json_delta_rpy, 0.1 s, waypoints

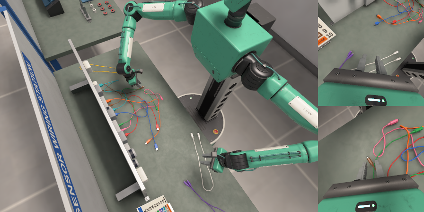R 443 -252 56, -42 16 -89, 36 93 1, 25. L 396 416 184, 36 -45 -81, -78 -63 0, 28. Base. Camera 753 497 1216, -26 -40 -88, -87 49 3

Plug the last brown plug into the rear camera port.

{"right": {"position": {"x": 0.4, "y": 2.7, "z": 0.3}, "rotation": {"roll": -0.7, "pitch": -1.3, "yaw": 25.2}}, "left": {"position": {"x": -0.3, "y": -0.5, "z": 0.3}, "rotation": {"roll": 0.1, "pitch": -0.2, "yaw": 0.2}}, "base": {"forward": 0.0, "left": 0.2, "turn_left": 0.0}}
